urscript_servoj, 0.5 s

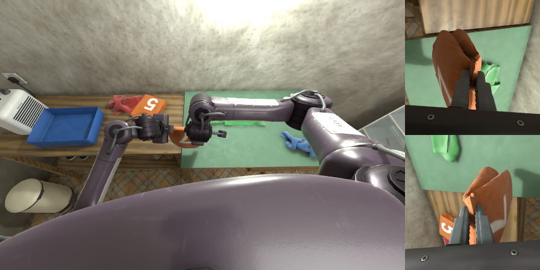R joints 59 25 -84 107 -84 -59 88, 452 -45 281, 51 -3 -86, -84 20 -50, 7. L joints 8 20 -23 111 -59 -67 -13, 481 78 281, 47 -20 -86, 84 -19 50, 7. Torso joints 936. Base. Head -10 62. Camera 118 -9 868, 46 -8 -88, -17 -99 0
servoj([1.0330, 0.4343, -1.4741, 1.8635, -1.4691, -1.0349, 1.5370]) # right
rq_move(238) # right
servoj([0.1429, 0.3574, -0.4065, 1.9378, -1.0358, -1.1744, -0.2328]) # left
rq_move(238) # left
set_torso([0.936])
set_base([0.000, 0.000, 0.0000])
set_head([-0.1730, 1.0809])

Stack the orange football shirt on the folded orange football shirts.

servoj([1.0326, 0.4356, -1.4739, 1.8656, -1.4705, -1.0356, 1.5396]) # right
rq_move(237) # right
servoj([0.1429, 0.3566, -0.4075, 1.9396, -1.0374, -1.1767, -0.2329]) # left
rq_move(242) # left
set_base([0.037, 0.130, -0.1479])
set_head([-0.1712, 1.0809])
